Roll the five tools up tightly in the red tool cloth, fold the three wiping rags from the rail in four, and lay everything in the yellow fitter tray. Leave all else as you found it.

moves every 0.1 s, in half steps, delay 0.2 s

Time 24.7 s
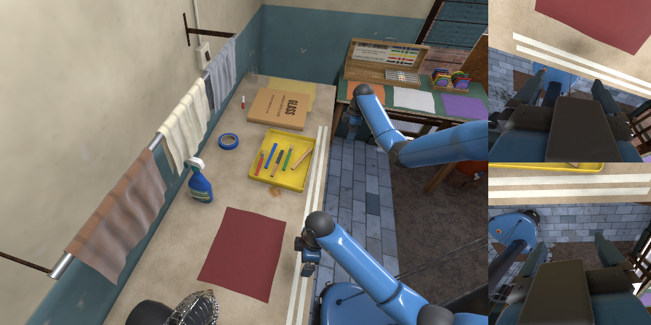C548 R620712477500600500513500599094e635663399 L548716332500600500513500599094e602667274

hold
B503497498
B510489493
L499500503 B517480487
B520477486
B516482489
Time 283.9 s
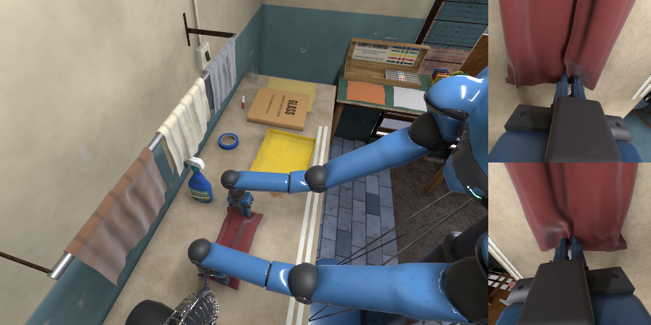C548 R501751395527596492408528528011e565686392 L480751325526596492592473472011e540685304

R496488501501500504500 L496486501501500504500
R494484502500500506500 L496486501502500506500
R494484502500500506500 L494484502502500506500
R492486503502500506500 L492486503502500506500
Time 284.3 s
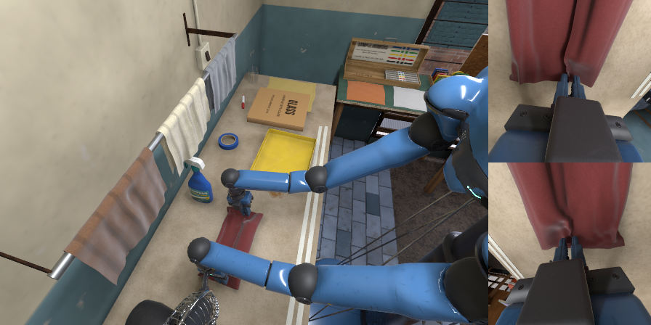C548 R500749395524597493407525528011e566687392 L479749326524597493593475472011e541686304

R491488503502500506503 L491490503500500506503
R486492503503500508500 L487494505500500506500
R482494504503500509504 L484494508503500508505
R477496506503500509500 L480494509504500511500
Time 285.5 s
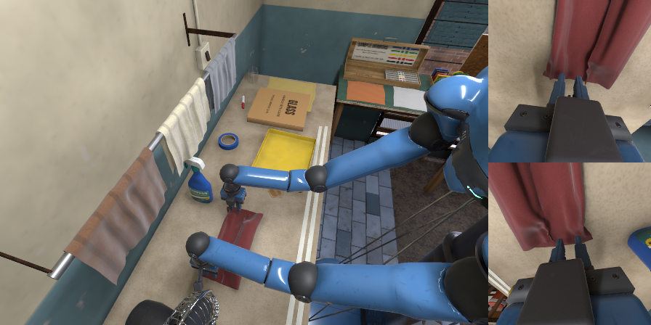C548 R488746399505600498404506529022e564685392 L467746331505600498596494471020e539684305

R483506506502500506504 L482508508500500506500
R487504505 L485504505
R490504501 L491502503501500502500
R496502499501500502500
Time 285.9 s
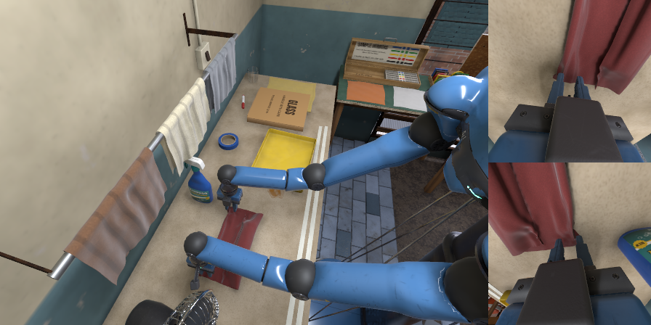C548 R483747400501600500404501529026e562683393 L462747333501600499596499471024e536681306

L500500500501500502503
hold
hold
hold
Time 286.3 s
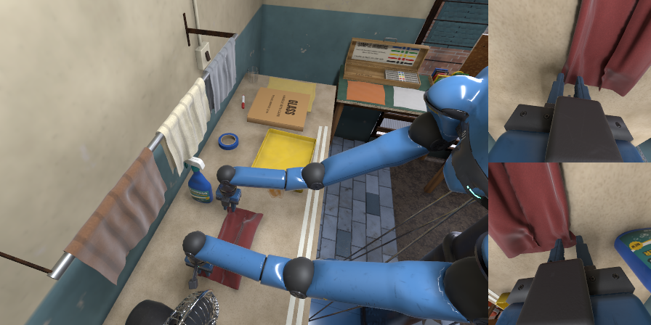C548 R482748400500600500404500529026e562682392 L461748333500600500596500471024e537681306

hold
hold
R501504502 L500504500
R501508502 L500510500
R501514502 L500514500
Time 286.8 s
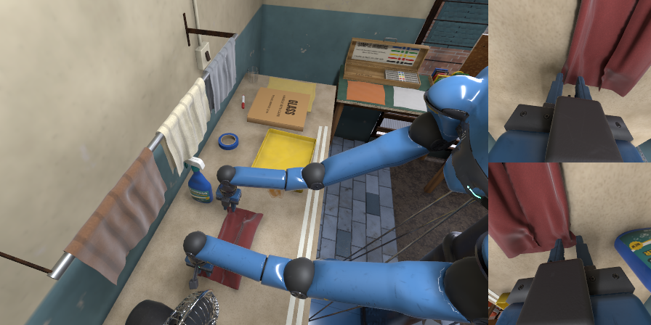C548 R482748400500600500404500529026e562682393 L461748333500600500596500471027e536681306

R501518502 L499518498
R501516502498502501500 L499516498
R500510500 L498512501
R500504500500500500500 L500506500
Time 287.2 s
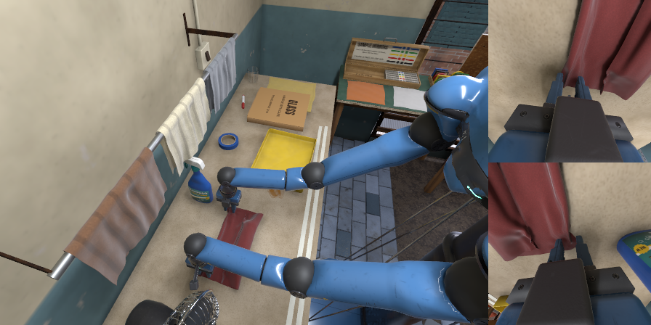C548 R483751400500600500404500529026e561682393 L461751333500600500596500471027e536680306

hold
hold
R500500500
hold
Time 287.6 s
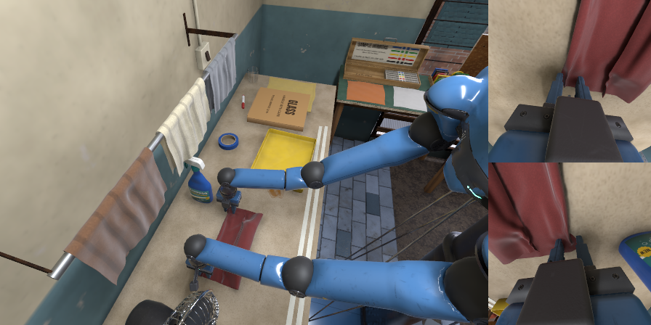C548 R482752401500600499404500530026e561681393 L461752333500600500596500471027e535680306

hold
hold
R500502500 L500502500
R500504500
L502504499
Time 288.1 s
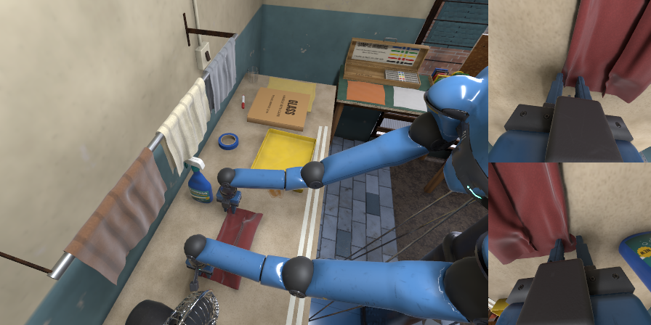C548 R482753401500600500404500530026e561681393 L461753333500600500596500471027e535679306

R500504500500500500496 L502504499499502498495
R500506500
L500506500
hold
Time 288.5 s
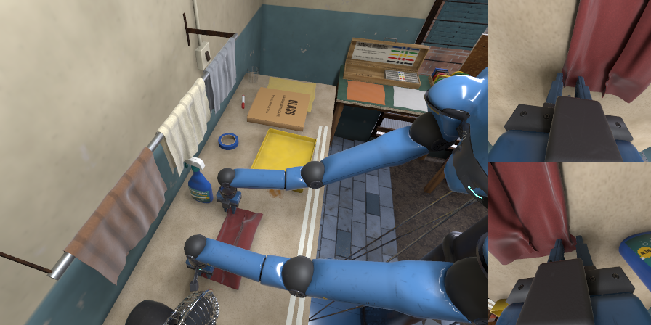C548 R482753401500600500404500530026e561681393 L461753333500600500595500470024e535679306

hold
hold
R502508499500500500495 L502506499500500500496
R504508499 L504504499
R506508498500500500496 L506506498499500498495
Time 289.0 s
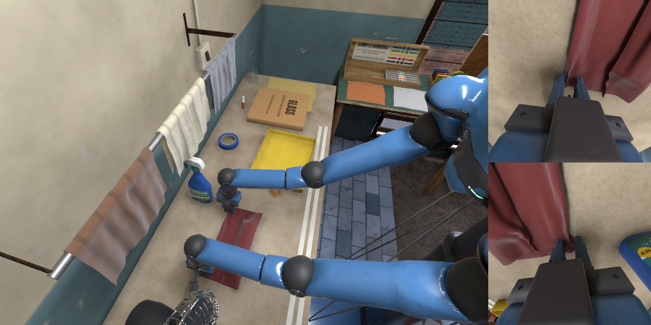C548 R482753401500600500404500530017e561681393 L461753333500600500595500470018e535679306

R508506497 L506506498
R508506497499500498496 L506506498499500498496
R506508498 L508506497
R506508498500500500497 L508506497499500498497
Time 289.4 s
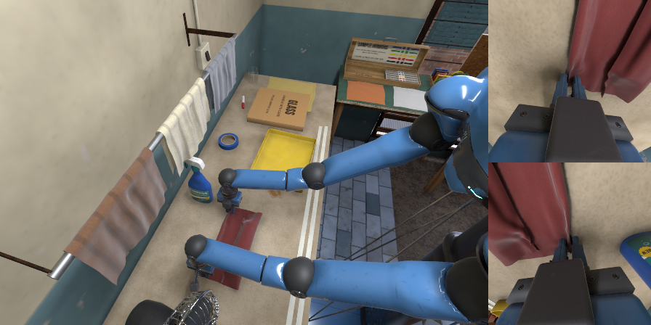C548 R483753400500600500404500530009e562683393 L462753333500600500595500470009e536681306

R508508497 L508508497
R508508497 L508506497
R508508497 L508506497
R508508497 L506508498
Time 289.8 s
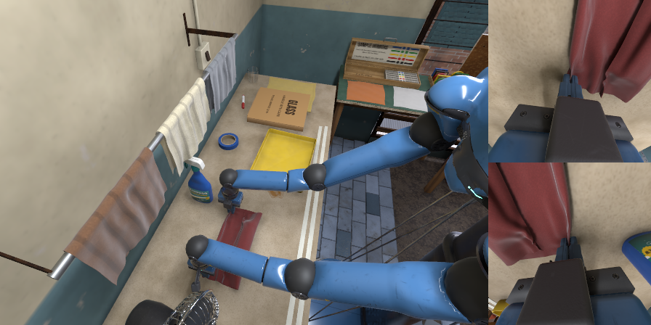C548 R484753400499600500404499529006e564684392 L463753332500600500595500470004e537682306

R508508497 L506508498
L508508497
R506508498
hold
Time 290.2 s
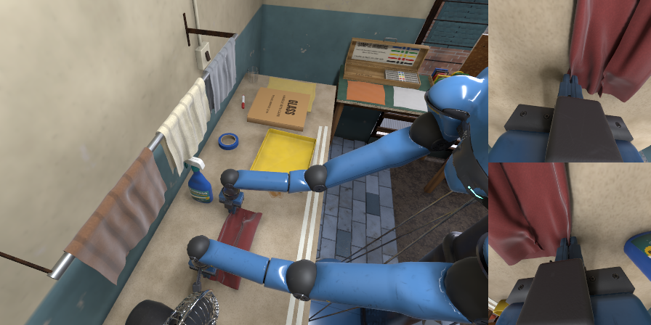C548 R485753400499600500404499529006e565685392 L464753332500600500596500470004e539684305

L502508499
hold
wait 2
R504500501498500501500 L504498499501500502500
R506488500499500504500 L508488497502500506500
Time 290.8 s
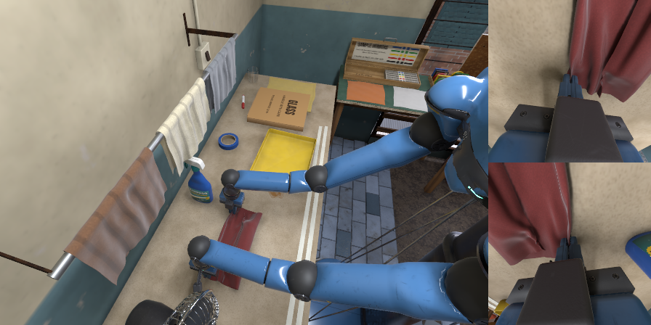C548 R486753399499600500404499529006e565686392 L464753332500600500596500470004e539684305

R510474499503500509490 L509474497504500511495
R514464497504500511500 L513464495505498513500
R520464495505500513500 L519462493505498513500
R521468495505500513500 L521466493505500513500
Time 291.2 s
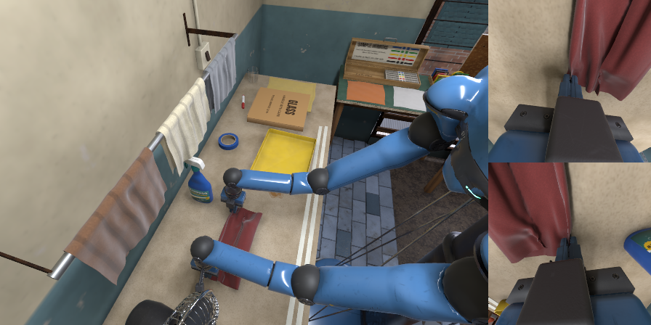C548 R487749399494600501405494529006e571692391 L465749331494600502595506471003e546692303

R525474493505500515500 L523470492505500515500
R527478493505500515500 L525474491505500515500
R530482489506500517500 L530478489504500518500
R532484489507500519500 L534482488505500520500
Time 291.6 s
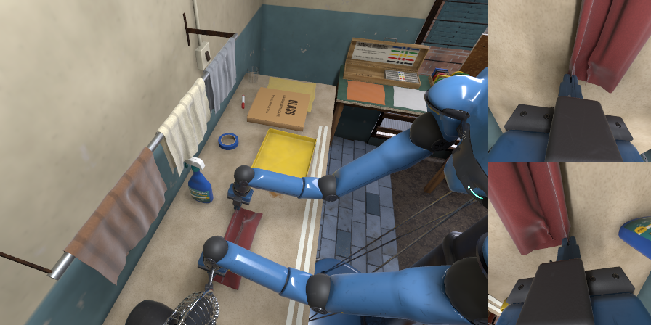C548 R492742398483598505406482529002e582700389 L470741330483598506594518472002e556700299

R531488491504500518500 L533486491506500517500
R523492494503500514500 L525490493505500513500
R511496496503500508500 L513496495503500508500
R502500499
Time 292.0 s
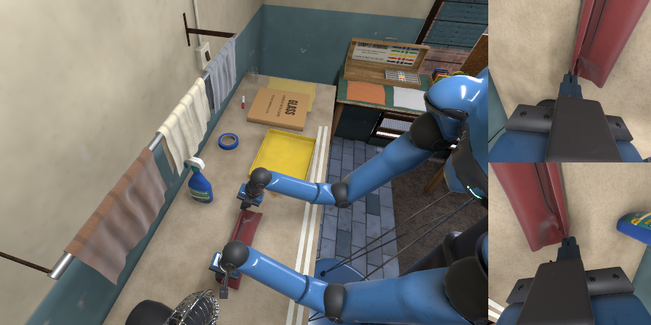C548 R499739396470595508409469528002e593707388 L477738327470595510591532473002e567707295

hold
hold
hold
hold
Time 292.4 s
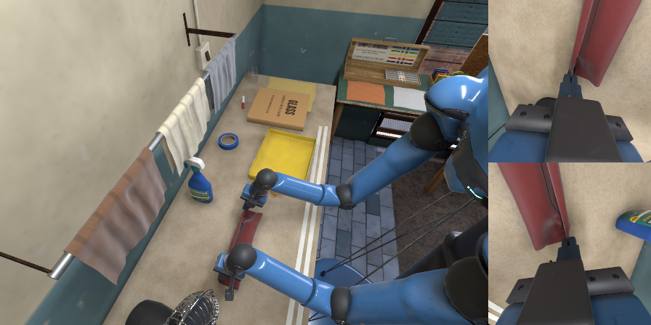C548 R499739396468594509410467528002e594707387 L478738327468594510590534473002e568707295

R511500496503500509500 L510502499501500510500
R521502493507500519500 L520506495505500520500
R531504491509500525500 L529508492507500525500
R535504490510500528500 L533508491507500527500
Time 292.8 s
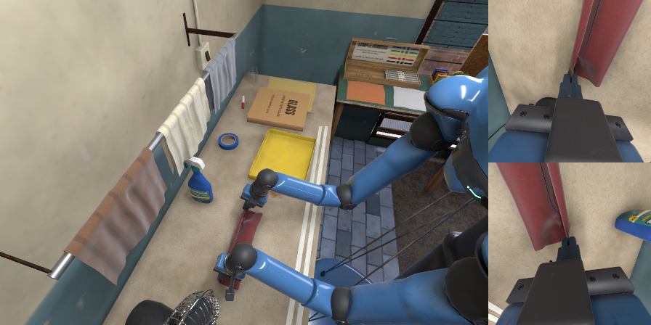C548 R501739395464593511411462527002e600710387 L479738327464592511588538473002e574710293

R534508488507500527500 L532510489507502525500
R530510489506500523500 L530512489506502523500
R527512493507500521500 L528514490507500521500
R525514493507500519500 L526514491507500519500
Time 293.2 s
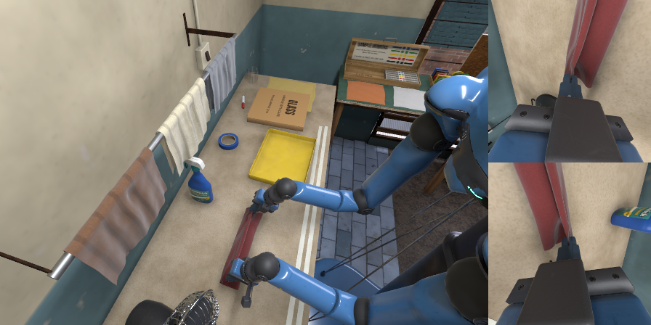C548 R508740393446583516421444525002e618715385 L486740325447583516579556475002e591715287

R521510493505500513500 L521510493505500513500
R515506495503500509500 L516506497503500509500
R508504497 L508504499
L502502499
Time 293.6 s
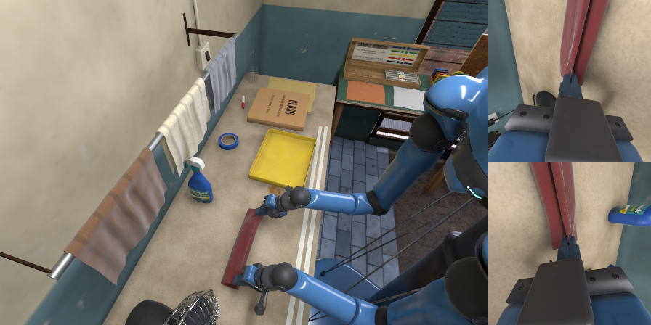C548 R513743392437575520428434522002e629716386 L491742323437575519572566478002e602716283

hold
hold
hold
R510502499501500504500 L508502497502500506500
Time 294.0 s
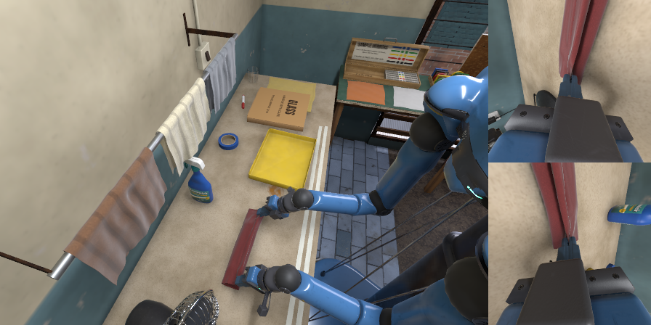C548 R514743391436574520429433522002e629716386 L492743323436574520571567478002e602716282

R520506495501500508500 L517506494501498510500
R525508493502500512500 L525508491502498512500
R527510493504500511500 L526510491504500511500
R527512493503500509500 L525512491503500509500
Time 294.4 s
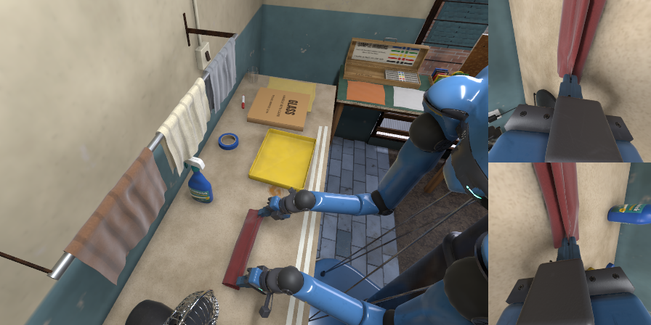C548 R516744391433572520432430521002e635716386 L494744322433571520568570479002e608716280

R523514494503500508500 L521514493503500508500
R520514495502500506500 L520514495502500506500
R518514496502500506500 L517514494502500506500
R513512495 L513512495
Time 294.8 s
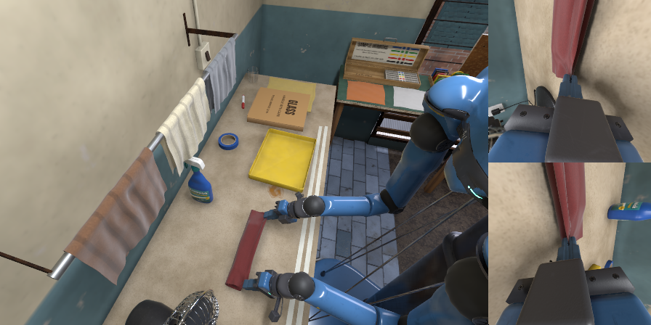C548 R522747389428566522437425520002e643715387 L500747320428566522563575481002e616715277

R509508497501500502500 L509508497501500502500
R506504500
hold
R500500500
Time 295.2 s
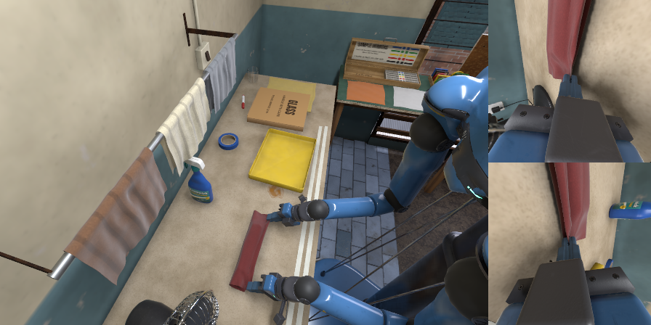C548 R524749388427564522438423519002e646714388 L502749320427564522561577481002e619714275

hold
hold
hold
hold
